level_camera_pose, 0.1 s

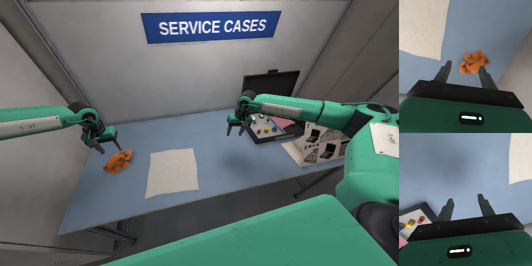R 193 529 510, -9 100 -1, -99 -9 -7, 58. L -409 499 376, 0 100 1, -96 0 -28, 65. Base. Head -14 46. Camera 722, 0 72 70, 100 0 0
R548632377491600499401491493058 L398625344500600501404500472065 B500500500 E500500

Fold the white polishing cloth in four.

R548632378491600499401491493058 B500528495
